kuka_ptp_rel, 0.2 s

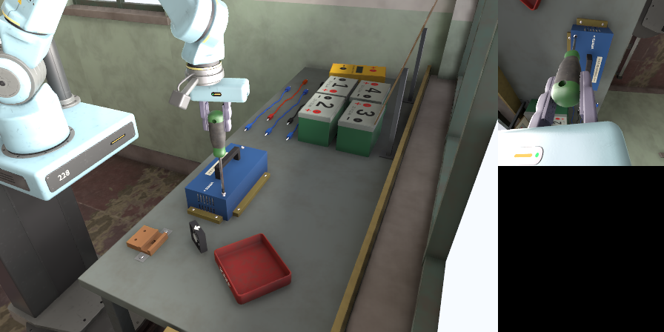R joints 144 -33 141 108 11 55 -138, 537 56 235, 2 -3 -100, -96 -29 0, 29. Torso joints 580. Camera 916 -495 582, -39 73 -56, 89 45 -4

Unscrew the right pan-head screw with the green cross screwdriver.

PTP_REL {A1 -0.45, A2 -0.33, A3 -0.59, A4 -0.27, A5 0.16, A6 0.55, A7 1.63}
GRIP(19.7)
